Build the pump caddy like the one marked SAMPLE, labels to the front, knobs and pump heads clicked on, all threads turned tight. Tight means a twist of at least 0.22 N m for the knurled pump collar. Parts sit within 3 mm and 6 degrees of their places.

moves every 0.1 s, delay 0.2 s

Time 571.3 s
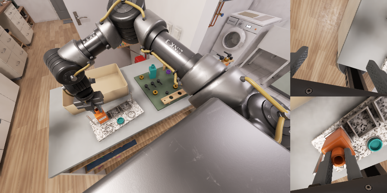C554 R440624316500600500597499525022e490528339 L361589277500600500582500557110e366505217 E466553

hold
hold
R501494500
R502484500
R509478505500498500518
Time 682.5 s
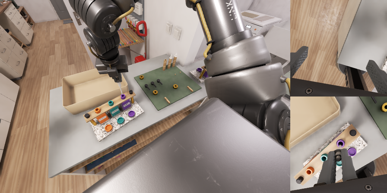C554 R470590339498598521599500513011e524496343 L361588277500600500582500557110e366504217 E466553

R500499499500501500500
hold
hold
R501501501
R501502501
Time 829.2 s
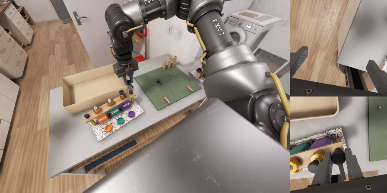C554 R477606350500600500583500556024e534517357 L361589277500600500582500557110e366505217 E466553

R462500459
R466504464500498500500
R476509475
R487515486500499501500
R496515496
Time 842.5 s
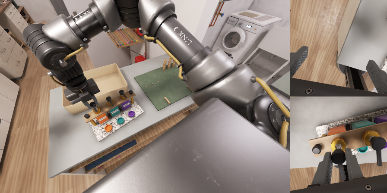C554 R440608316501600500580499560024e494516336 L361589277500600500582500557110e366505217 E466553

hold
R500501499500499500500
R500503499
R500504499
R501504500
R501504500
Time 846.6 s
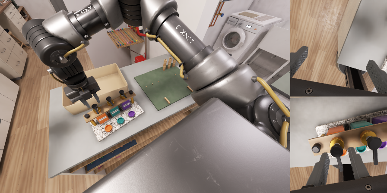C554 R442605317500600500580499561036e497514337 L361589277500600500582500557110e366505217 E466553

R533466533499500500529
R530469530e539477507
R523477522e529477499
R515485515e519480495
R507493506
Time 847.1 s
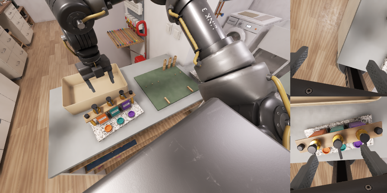C554 R455589331500600500579501561079e515504343 L361588277500600500582500557110e366505216 E466553

R502497502
hold
hold
R500500500
hold
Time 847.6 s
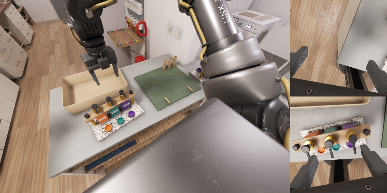C554 R460585335500600500579500561079e520498342 L361589277500600500582500557110e366505217 E466553

hold
hold
hold
hold
hold
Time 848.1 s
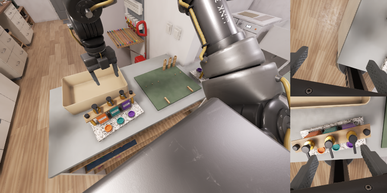C554 R459585335500600500579500561079e520499342 L361589277500600500582500557110e366505217 E466553

hold
hold
hold
hold
hold
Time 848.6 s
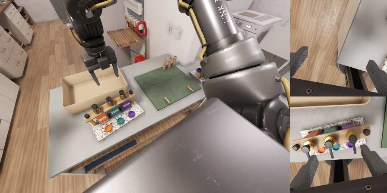C554 R459585335500600500579500561079e520499342 L361588277500600500582500557110e366505217 E466553

done
